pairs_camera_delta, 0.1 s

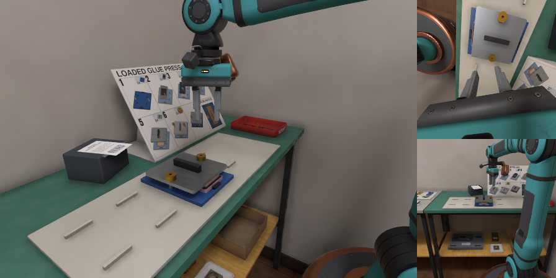R -3 -59 582, 1 93 36, -99 -5 15, 36. Camera 321, -1 -93 -36

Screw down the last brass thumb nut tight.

done
